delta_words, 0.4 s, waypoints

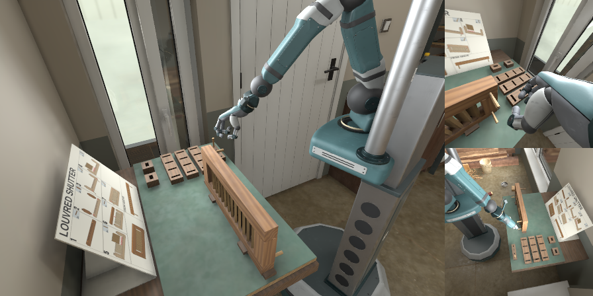R -11 453 781, -17 90 -40, -80 12 59, 10, tips 17 29 106, 18 65 107, 6 43 74. Base. Camera 649, -3 53 85, 100 5 0

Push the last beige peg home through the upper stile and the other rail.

R left 10 down 17 away 41 tipaway 18 ccw 17 tipleft 5t500500500i500500500m500500499
